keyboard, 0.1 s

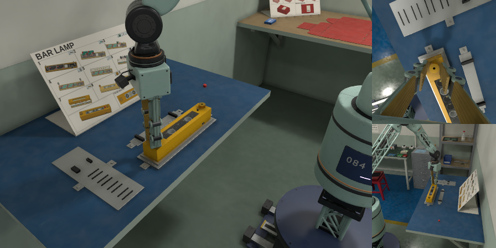R -98 539 699, 0 100 0, -41 0 91, 33. Base. Camera 1408, 0 58 82, 100 0 0

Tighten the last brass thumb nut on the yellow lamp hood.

> q9
